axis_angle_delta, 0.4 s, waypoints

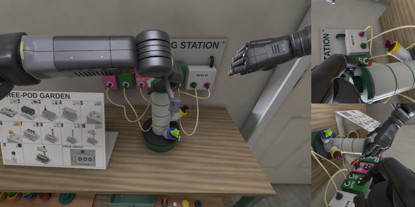R 539 -263 350, 70 12 -71, -16 99 0, 13, tips 15 27 124, 15 67 126, 6 43 74, -10 40 66, -21 39 59. L 544 -22 296, 55 37 -75, -51 86 4, 87, tips 22 1 125, 22 -102 125, 5 -101 126, -13 -96 122, -28 -94 107. Base. Head 0 33. Camera 124 -3 548, 79 0 -61, 0 -100 0

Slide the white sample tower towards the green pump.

right position: 0.0 0.0 0.1; rotation: 0.48 0.15 -0.86 0.6; gripper: 1.4; thumb: 0.0 0.0 0.1; index: 0.0 0.0 0.0; middle: 0.0 0.0 0.0; ring: 0.0 0.0 -0.1; little: 0.1 0.1 -0.1
left position: -2.8 -1.6 3.4; rotation: 0.40 0.91 -0.11 0.4; gripper: 9.6; thumb: -0.6 1.2 -0.1; index: -0.1 -0.5 -0.2; middle: -0.1 -0.6 -0.1; ring: 0.0 -1.1 0.0; little: 0.0 -1.0 -0.5
base: 0.0 0.0 0.0
